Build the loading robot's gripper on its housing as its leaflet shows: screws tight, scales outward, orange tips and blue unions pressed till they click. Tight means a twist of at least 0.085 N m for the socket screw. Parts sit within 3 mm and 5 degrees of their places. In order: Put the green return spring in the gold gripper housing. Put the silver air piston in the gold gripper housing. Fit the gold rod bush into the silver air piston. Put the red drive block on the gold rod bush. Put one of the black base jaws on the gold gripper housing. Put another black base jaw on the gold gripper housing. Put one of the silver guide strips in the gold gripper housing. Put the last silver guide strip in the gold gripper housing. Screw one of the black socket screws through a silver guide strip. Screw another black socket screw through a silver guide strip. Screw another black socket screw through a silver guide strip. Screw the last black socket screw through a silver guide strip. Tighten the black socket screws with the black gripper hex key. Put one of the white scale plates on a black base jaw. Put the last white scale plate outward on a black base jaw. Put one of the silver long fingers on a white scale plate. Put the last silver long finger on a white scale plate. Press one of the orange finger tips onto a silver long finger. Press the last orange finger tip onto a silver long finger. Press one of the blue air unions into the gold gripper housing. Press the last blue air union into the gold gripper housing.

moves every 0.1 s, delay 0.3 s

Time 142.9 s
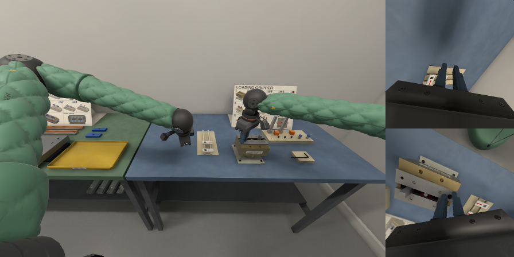C535 R564606373500600500424500435013e667548300 L491609378501587550481451585016e371523356

R500498499500449500500
R500498499500449500500
R500498499500450500500e497503504
R500499499500450500500
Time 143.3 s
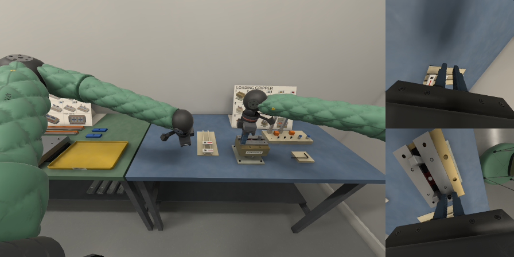C535 R564606373500600500490500401013e667548300 L491609378501587550481451585016e371523356

R500499499500449500500
R500500499500450500500
R500498499500450500500e499502502
R500498499500449500500
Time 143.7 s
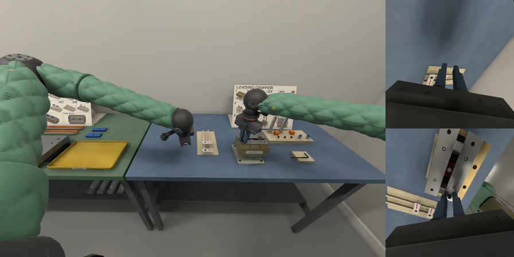C535 R564606373500600500563500422013e667549300 L491609378501587550481451585016e371523356

R500498499500450500500
R500499499500450500500
R500499499500461500500e496501504
R500499499500482499500
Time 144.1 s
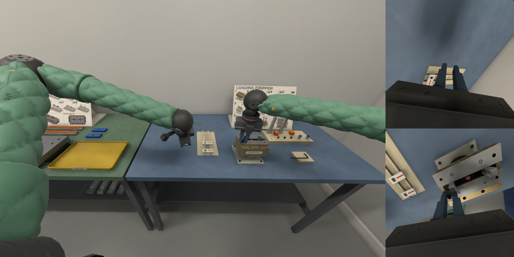C535 R564607373500600500599500488013e667551300 L491610378501587550481451585016e371523357

hold
R500497499500500500500
R500499498
R500499498500500500486
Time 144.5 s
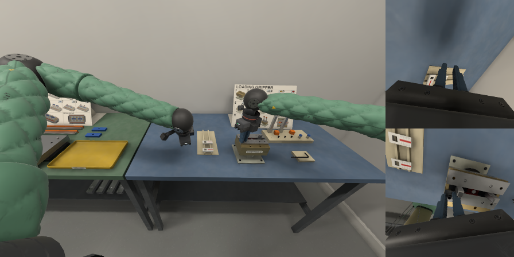C535 R564606373500600500591500541013e667549300 L491609378500587550481451585016e371523356

R500499499
hold
hold
hold
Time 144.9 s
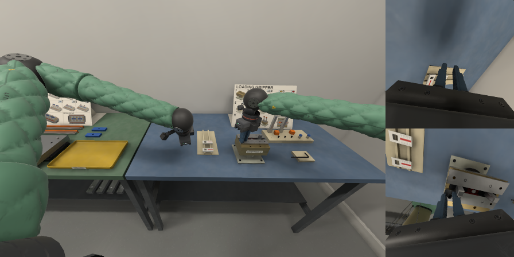C535 R564605373500600500591500542011e667549300 L491609378501587550481451585016e371522356

hold
R500499499500512500500
R500499499500533500500
R500499499501546500500
R500499499501549500500e499502502
R500499499500550500500
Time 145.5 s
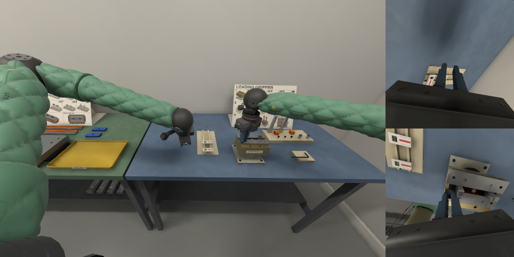C535 R564605373500600500594500535008e667549300 L491609379501587550481451585016e371522356

R501499499500550500500e499500502
R501499499501551500500
R501499499501551500500
R501499499500549500500e497499503
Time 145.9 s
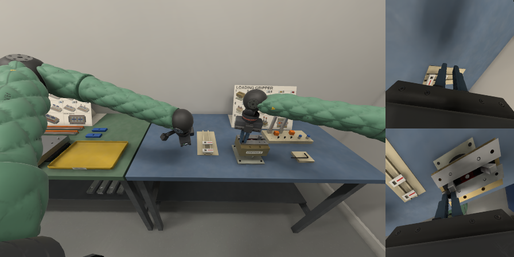C535 R564606373500600500596500473008e667550300 L491609379501587550481451585016e371523356

R501499499500550500500
R501499499500551500500
R501499499500550499500
R501499499501551499500e498500503
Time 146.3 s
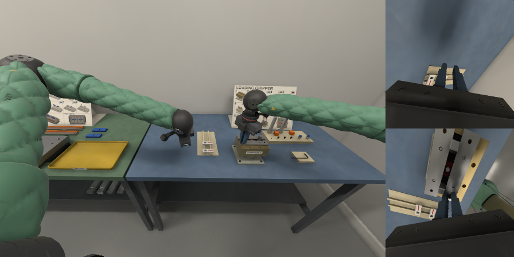C535 R564607373500600500550500413008e667550300 L491610379501587550481451585016e371524356

R501499499501551499500
R501499498500549500500e497499503
R501499498500551500500
R501499498500551500500
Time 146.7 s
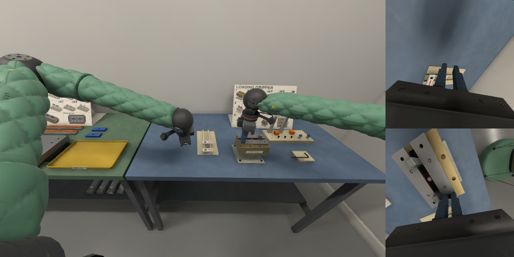C535 R564606373500600500465500406008e667548300 L491609378501587550481451585016e371523356

R501499498500550500500
R501499498500550499500e498498503
R500499498500551499500
R500499499500550500500
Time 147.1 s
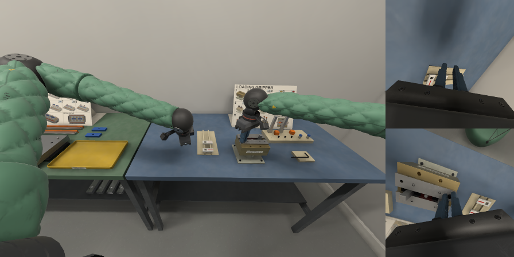C535 R564606373500600500409499458008e667547300 L491609378501587550481451585016e371523356

R500499499500549500500
R500499498500550500500e497498503
R500499499500550500500
R500499499500550500500
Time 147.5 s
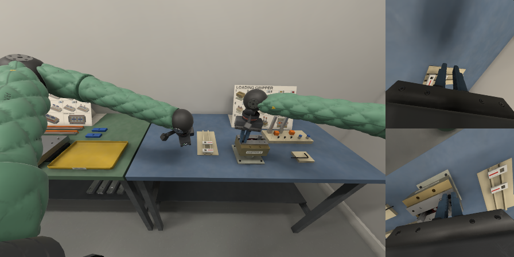C535 R564606373500600500403500524008e667547300 L491610378501587550481451585016e371523356

R500499499500551499500
R500499499500550499500e497498504
R500499499500550500500
R500499499500539500500
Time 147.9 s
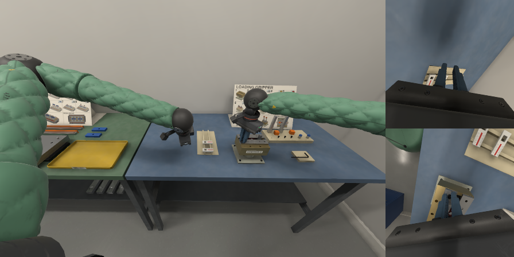C535 R564606373499600500456500590008e667545300 L491609378501587550481451585016e371523356

R500499499500518500500
hold
hold
R500499499501500500510
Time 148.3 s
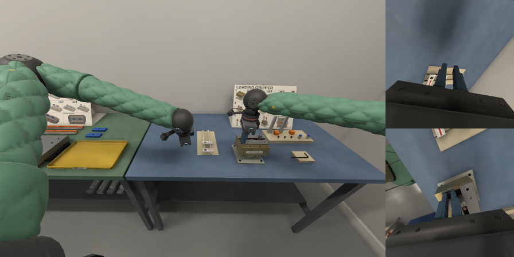C535 R564606373500600500518500598008e667545300 L491609379501587550481451585016e371523356

R500499499501500500505
hold
hold
hold
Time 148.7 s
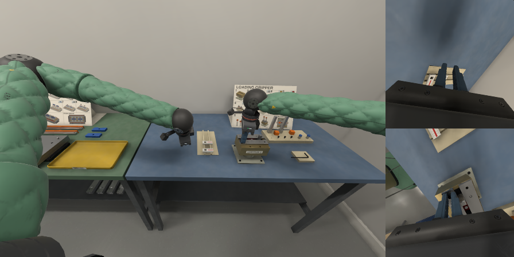C535 R564606373500600500527500596008e667544300 L491609379501587550481451585016e371523356

hold
R500498499500496500500
R500498498500478500500
R500498498500460500500e498503503
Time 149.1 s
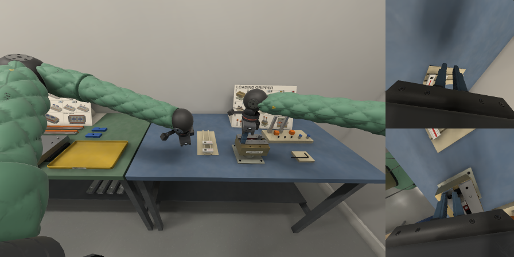C535 R564606373500600500527500596013e667545300 L491609378501587550481451585016e371523356

R500498499500452500500
R500498499500450500500
R500499499500449500500e498505503
R500499499500450500500
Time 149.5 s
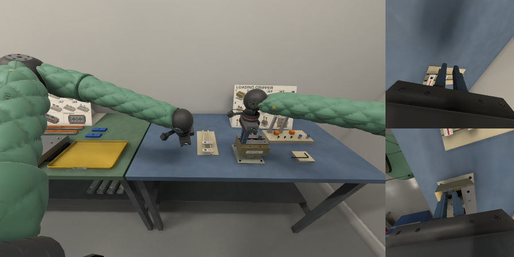C535 R564606373500600500495500600013e667545300 L491609378501587550481451585016e371523356

R500499499500450500500
R500499499500450500500e498504503
R501498499500450500500
R500498499500450500500
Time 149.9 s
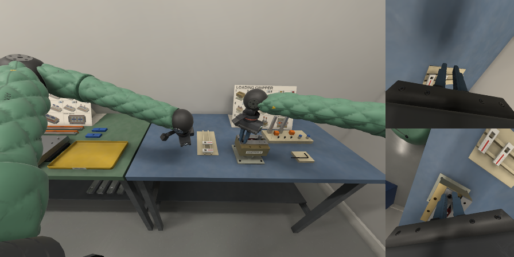C535 R564606373500600500426500568013e667546300 L491610378501587550481451585016e371523356

R500499499500449500500
R500499499500449500500e498502503
R500499499500450500500
R500498499500449500500
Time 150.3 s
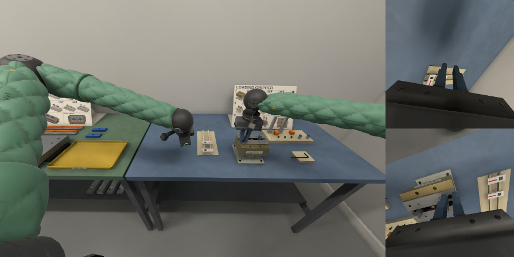C535 R564606373500600500400500498013e667547300 L491609378501587550481451585016e371523356

R500499499500450500500
R500499499500450500500e498505503
R500499498500450500500
R500499498500449500500e499503502
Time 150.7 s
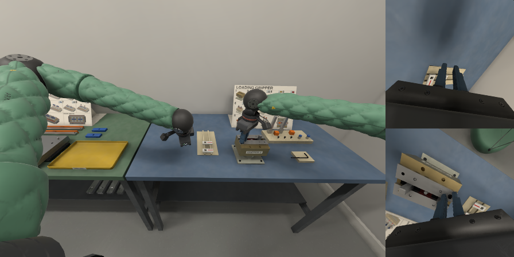C535 R564606373500600500430500429013e667548300 L491610378501587550481451585016e371523356

R500499499499449500500
R500498499499449500500
R500499499500450500500
R500498499500449500500e499503502
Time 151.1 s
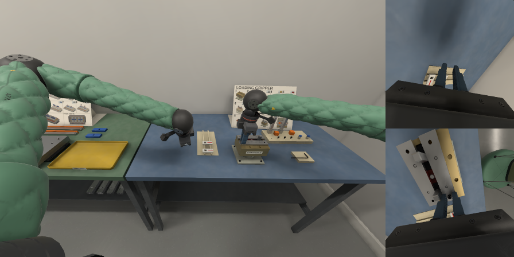C535 R564607372500600500499500400013e667549300 L491610378501587550481451585016e371523357

R500498499500449500500
R500498499500449500500
R500499499500450500500e497502503
R500499499500451500500
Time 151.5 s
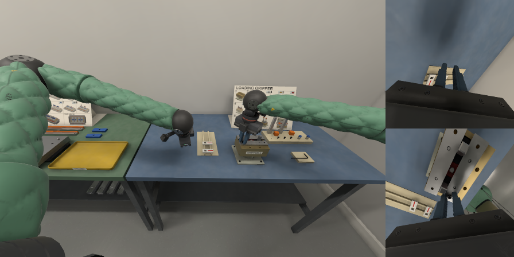C535 R564607373500600500569500428013e667551300 L491611378501587550481451585016e371523357

R500498499500450500500
R500498499500452500500
R500500498499471500500e497502504
R500499499500491500500
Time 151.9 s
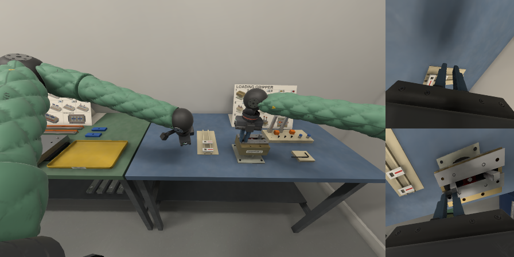C535 R564605373500600500599500487013e667549300 L491609378500587550481451585016e371523356

hold
hold
R500498499500500500486
hold
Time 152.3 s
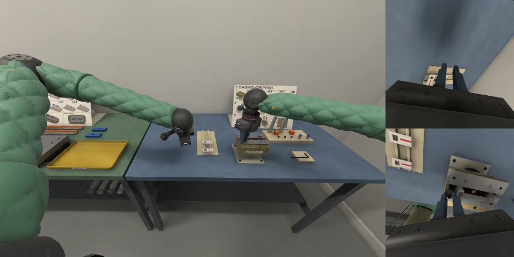C535 R564606373500600500591500542013e667550300 L491609378501587550481451585016e371523356

hold
hold
hold
hold
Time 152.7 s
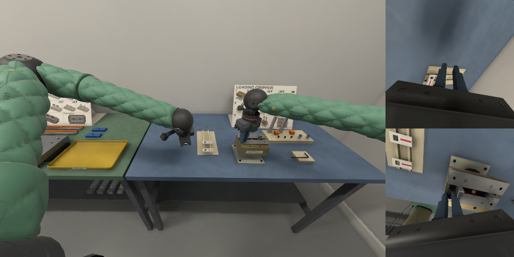C535 R564606373500600500591500542009e667550300 L491609378501587550481451585016e371523356

R500499499500504500500
R500499499500522500500
R500499499500540500500
R500499499500548500500e499500502
R500499499500551500500
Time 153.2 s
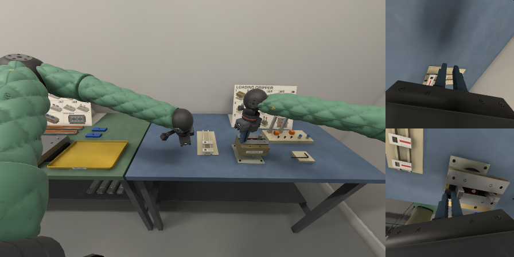C535 R564606373500600500594500535008e667550300 L491609378501587550481451585016e371523356

R500499499500550500500
R500499499500550500500
R500499499501551500500e497498503
R500499499501550499500
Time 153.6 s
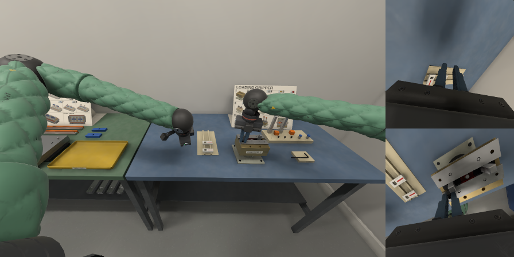C535 R564606373500600500596500472008e667550300 L491609378501587550481451585016e371523356

R500499499500550500500
R500499499500550500500
R500499499500550500500
R500499499501551500500e499500502
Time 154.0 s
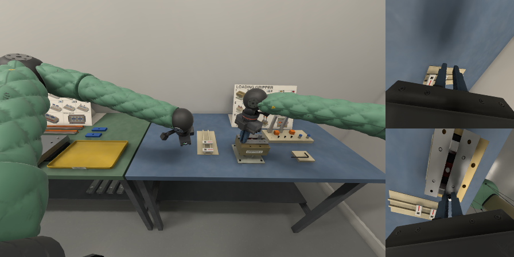C535 R564606373501600500541500409008e667548301 L491609378501587550481451585016e371523356

R500499499501551500500
R500499499500551500500
R500499499500551500500e497499503
R500499499500550500500
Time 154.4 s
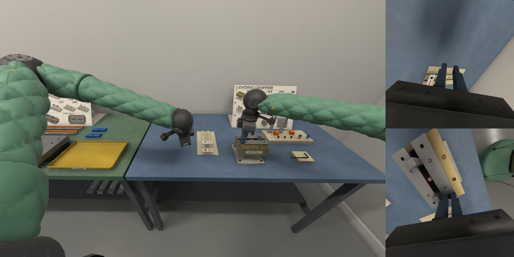C535 R564607373500600500466500406008e667550300 L491610379501587550481451585016e371524356

R500499499501551499500
R500499499501551499500
R500499499500550500500e499499502
R500499499500550500500
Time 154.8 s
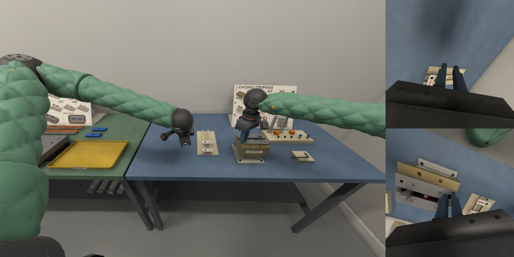C535 R564606373500600499410499457008e667547300 L491609379501587550481451585016e371523356

R500499499500551500500
R500499499501551500500
R500499499501551500500e497499503
R501498499500551500500
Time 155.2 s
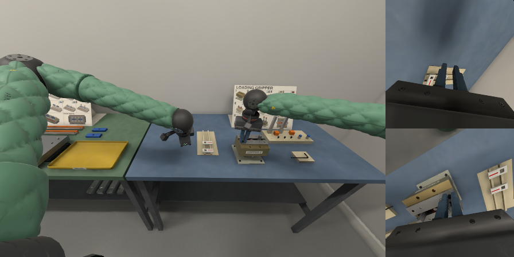C535 R564607373500600499403500523008e667547300 L491610379501587550481451585016e371523356

R501499499500550500500
R501499499500550500500e499500502
R500499499500551500500
R500499499500546500500
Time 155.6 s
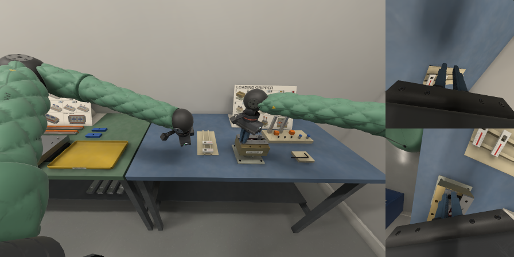C535 R564606373499600500455500589009e667546300 L491609378501587550481451585016e371523356

R500499499500529500500
hold
hold
hold
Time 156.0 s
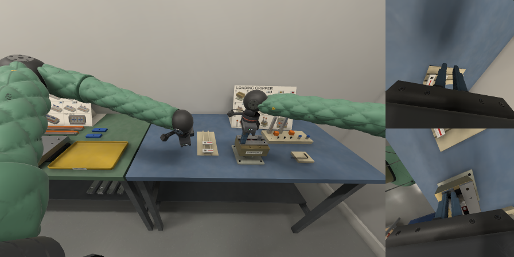C535 R564607373500600500523500597008e667546300 L491610378501587550481451585016e371523357

R500499499500500500510
R500499499500500500506
hold
hold
hold
